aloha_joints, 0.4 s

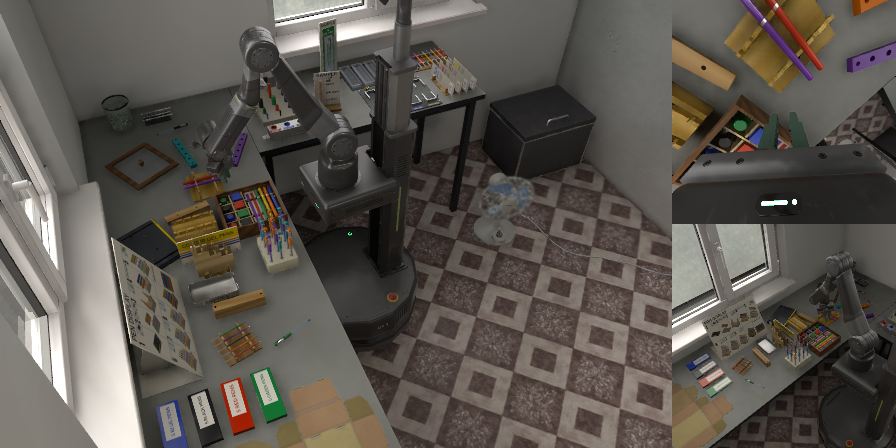R joints 9 38 105 -13 44 44, 429 -159 94, -13 -13 -98, -68 -71 19, 15. Torso joints 415. Base. Camera 735 1463 1514, -28 -63 -72, -90 43 -2
[0.162, 0.667, 1.835, -0.220, 0.761, 0.770, 0.14, 0.415, 0.000, 0.000, 0.000]

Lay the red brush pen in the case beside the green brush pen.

[0.281, 0.696, 1.744, -0.154, 0.722, 0.292, 0.14, 0.415, 0.000, 0.000, 0.000]
